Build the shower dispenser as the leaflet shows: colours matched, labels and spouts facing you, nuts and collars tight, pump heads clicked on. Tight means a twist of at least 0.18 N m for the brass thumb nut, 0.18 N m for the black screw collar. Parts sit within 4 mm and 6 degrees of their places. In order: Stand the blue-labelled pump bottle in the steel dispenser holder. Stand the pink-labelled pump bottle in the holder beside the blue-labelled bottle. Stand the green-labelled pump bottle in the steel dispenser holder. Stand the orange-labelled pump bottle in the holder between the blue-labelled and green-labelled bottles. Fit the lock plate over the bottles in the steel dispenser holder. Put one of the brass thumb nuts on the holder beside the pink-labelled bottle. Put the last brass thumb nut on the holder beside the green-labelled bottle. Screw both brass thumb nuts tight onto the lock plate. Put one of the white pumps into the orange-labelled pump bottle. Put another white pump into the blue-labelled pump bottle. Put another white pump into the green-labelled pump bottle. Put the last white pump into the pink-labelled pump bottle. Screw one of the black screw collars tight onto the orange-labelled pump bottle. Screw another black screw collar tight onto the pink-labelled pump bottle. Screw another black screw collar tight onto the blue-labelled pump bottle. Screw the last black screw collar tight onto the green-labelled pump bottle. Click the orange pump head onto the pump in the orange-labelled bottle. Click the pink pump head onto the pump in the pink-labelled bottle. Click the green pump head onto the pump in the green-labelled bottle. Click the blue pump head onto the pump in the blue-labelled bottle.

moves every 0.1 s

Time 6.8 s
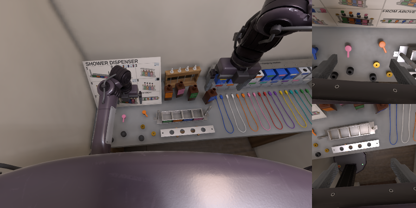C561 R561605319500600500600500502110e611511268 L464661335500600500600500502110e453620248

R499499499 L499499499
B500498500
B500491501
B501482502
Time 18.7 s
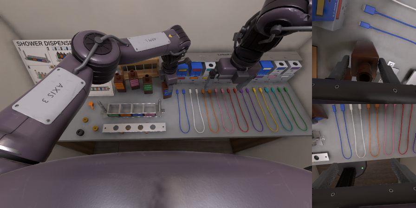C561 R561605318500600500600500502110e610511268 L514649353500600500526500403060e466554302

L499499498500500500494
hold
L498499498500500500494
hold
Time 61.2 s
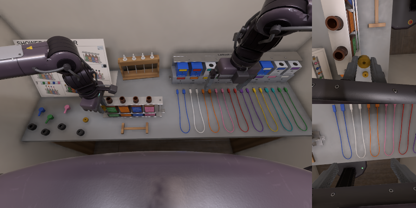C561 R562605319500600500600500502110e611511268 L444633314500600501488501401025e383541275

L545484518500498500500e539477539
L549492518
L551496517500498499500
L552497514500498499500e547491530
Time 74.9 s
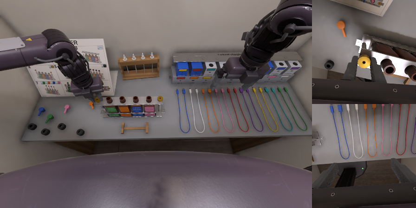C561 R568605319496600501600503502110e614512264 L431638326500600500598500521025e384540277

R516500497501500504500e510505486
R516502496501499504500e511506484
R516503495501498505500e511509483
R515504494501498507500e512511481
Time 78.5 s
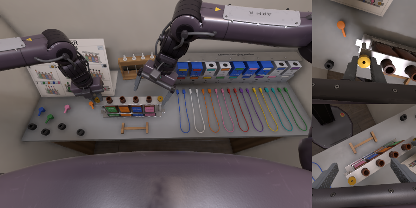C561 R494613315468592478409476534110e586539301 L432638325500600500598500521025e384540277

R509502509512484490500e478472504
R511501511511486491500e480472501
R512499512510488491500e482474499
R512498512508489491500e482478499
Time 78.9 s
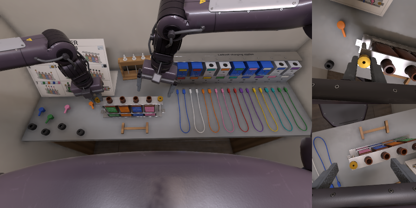C561 R498614321485598489402486510110e577527302 L432638325500600500598500521025e384540277

R511497511507490492500e484482498
R511497510507491493500e486483497
R510497509506493494500e488486497
R508496508505495495500e490489498
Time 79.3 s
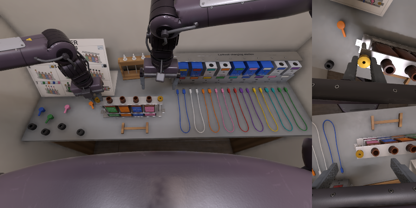C561 R503612325496600497400496497110e571519300 L432638325500600500598500521025e385540277

R507497506503496496500e492492498
R505498504502497497500
R503499502
hold
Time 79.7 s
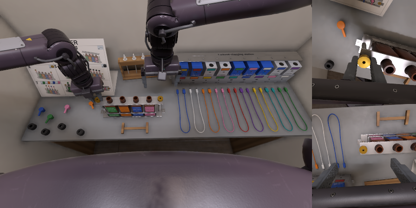C561 R505612327500600500400500493110e569516300 L432638325500600500598500521025e385540277

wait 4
R501499498
hold
hold
hold
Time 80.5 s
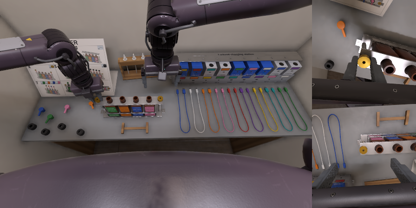C561 R505611327500600500400500493110e569516300 L432638325500600500598500521025e384540277

R501502499501490500460
R501505499501480500460
R501508499500470500460
R501511499500461500500
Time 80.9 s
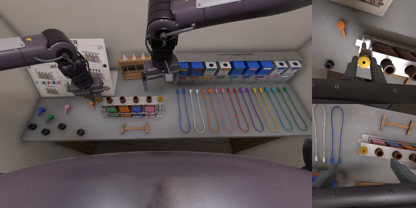C561 R505614327500600500406500465103e568516300 L432638325500600500598500521025e384540277

R501512499500458500460e491495499
R501512499500457500460
R501511500500456500466
R501511500500456500500
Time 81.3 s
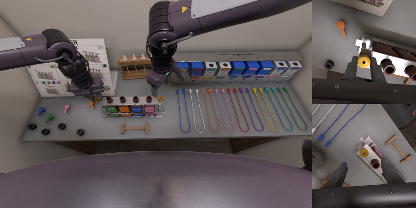C561 R505619327500600500448500415070e565514299 L432638325500600500598500521025e385540277

R501511499501456500500
R501512499500456500500
R501512500500457500500
R501511500500457500500e493502502
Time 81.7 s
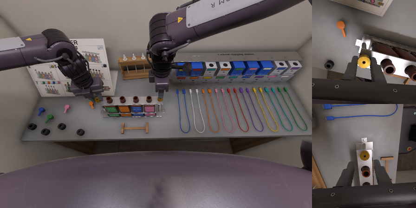C561 R505625327500600500513500401041e561512299 L432638325500600500598500521025e385540277

R501511499500458500500e499509505
R501511499500461500500e500510505
R501508500500469500500e500508504
R501505499500479500500e501508504
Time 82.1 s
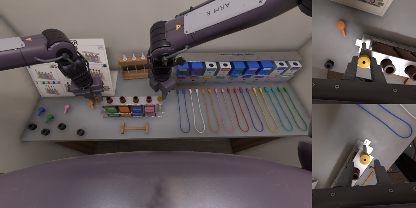C561 R505629327500600500565500424041e560515300 L432638325500600500598500521025e384540277

R501502499500490500500e502506503
hold
hold
R500502498500495500500
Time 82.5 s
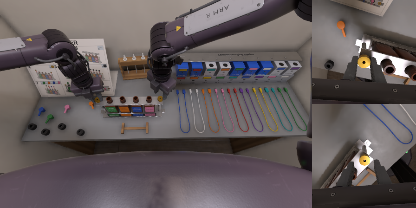C561 R505630327500600500572500430041e561517301 L432638325500600500598500521025e385540277

R500506498500489500500
R500509498500486500500
R501511498500487500500
R501513498500492500500
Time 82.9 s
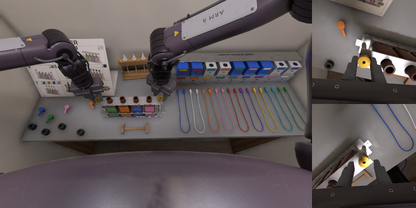C561 R505634327501600500583500445041e559518301 L432638325500600500598500521025e385540277

R501513499
R501507500
hold
hold
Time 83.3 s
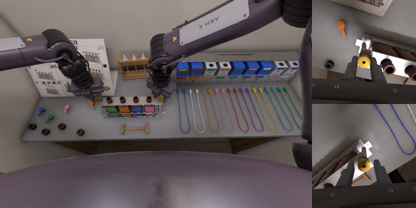C561 R505638327501600500585500447041e558520302 L432638325500600500598500521025e385540277

R500500499501500500460 L500501499501499500490
hold
hold
R501499499
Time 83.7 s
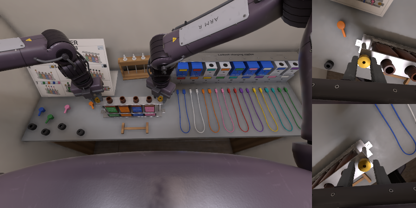C561 R505638327501600501585500447031e558520302 L432638325500600500598500522025e384540276

hold
R501499499500500501500
R501499499500503501500 L500501499500504500500
R501499499500522500500 L500501499500522500500
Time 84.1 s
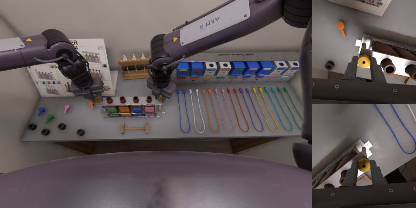C561 R505638326500600501581500441025e558520302 L432638325500600500599500514025e384540276

R501499499500541500500 L500501499500542500500e503495503
R501499499500549501500 L500501499500551500500
R501499499500551501500 L500501499500553500500
R501499499500551501500 L500501499501553500500e505493504
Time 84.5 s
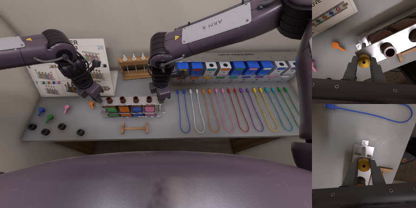C561 R505638326500600500519500402025e563526304 L432638325500600500581500442025e385538276

R501499499500551501500 L500501499501552500500
R501499499501551500500 L500501499500552501500
R501499499501550500500 L500501499500553501500e503502504
R501499499500550501500 L500501499501553500500
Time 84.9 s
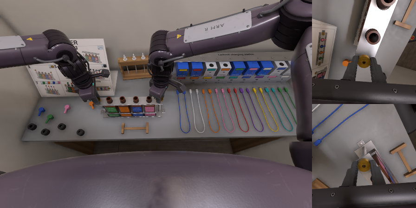C561 R505638326500600500444500417025e567533305 L432638325500600500515500401025e386536277

R501499499500551500500e504513502 L500501499501552500500
R501499498501551500500 L500501499500552501500e503502504
R501499498501551501500 L500501499500553501500
R501499498500551500500 L500501499501553500500
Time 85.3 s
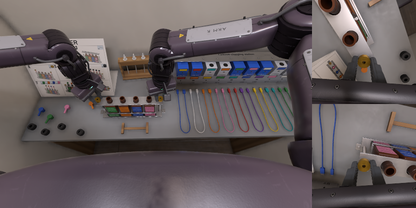C561 R505638326500600501402500481025e570539306 L432638325500600500439500421025e386535277

R501499498500551500500e499504501 L500501499501553500500e500503501
R500499498500551501500e499498500 L500501499500553500500
R500499498500551500500 L500501499500553500500
R500499498500550501500e499501500 L500501499501553500500e500503501
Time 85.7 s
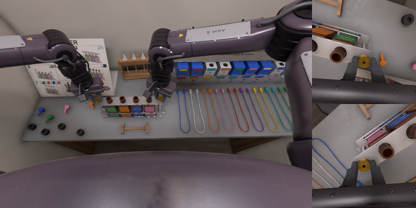C561 R505638327501600501417500556025e570541306 L432638325500600500401500489025e386535277

R500499498500550501500e500497500 L500501499501552500500
R500499498500551500500e499497500 L500501499500552500500
R500499498500551501500 L500501499500553500500e501503502
R500499499500551501500e500501500 L500501499501553500500
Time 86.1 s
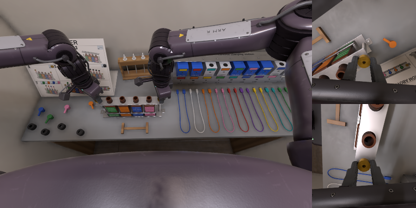C561 R505638326500600500481500598025e570540306 L432638325500600500423500564025e386535277

R500499499500551501500e500500500 L500501499500553500500
R500499499501551500500e498499500 L500501499500553500500e501503503
R500499499501551500500e500501500 L500501499500553500500
R500499499501551501500e500501500 L499501499500552500500
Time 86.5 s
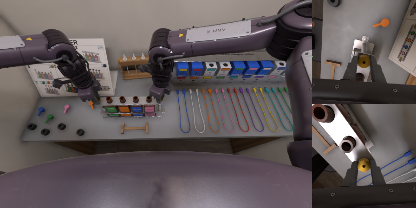C561 R505637326501600500556500583025e570540306 L432637325500600500492500600025e386535277

R500499499501551501500e501500500 L499501499500553500500
R500499499501551500500 L500501499500553500500
R500499499500547500500 L500501499501549500500
R500499500500529500500 L500501499501530500500
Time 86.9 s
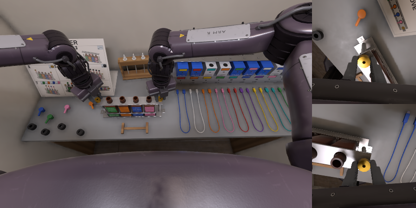C561 R505638326500600500597499526025e571543306 L432638325500600500561500579025e387533277

R500499500500510500500 L500501499500511500500
hold
hold
L500499499
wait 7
R500499500500500500510 L500499499500500500510
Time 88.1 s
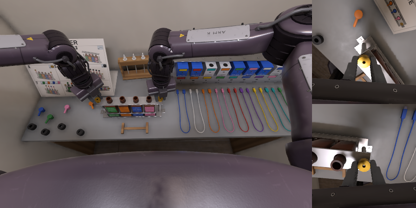C561 R505638326501600500598499522025e571544306 L432638325500600500565500576025e387533277

R500499500500500500508 L500499499500500500508
hold
hold
hold
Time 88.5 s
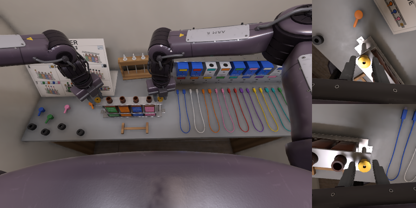C561 R505638326501600500598499522033e571544306 L432638325500600500565500576033e387533277

hold
hold
R502500498500486500500 L502500499500486501500
R502500498500464500500 L501500499500463501500
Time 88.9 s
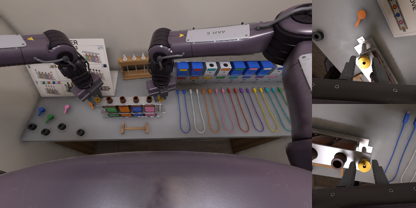C561 R505638326501600500593499538033e571543306 L432638325500600500551500586033e387533277

R501499499500451500500e495489500 L501500499500450500500
R501499499500448500500 L500500499501447500500
R501499499500448500500e495485499 L500500499501447500500
R501500498500448500500 L501499498500447500500e501505502
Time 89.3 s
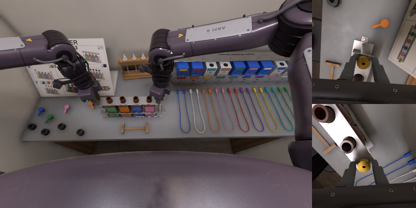C561 R505638326500600500538499593033e569537306 L432638325500600501472499596033e385537276

R501499499500448500500 L501499498500447500500
R501499499500448500500 L502499499500447500500
R501499499500448500500 L502499499500447500500
R501500499500448500500e490485498 L501499499500447500500
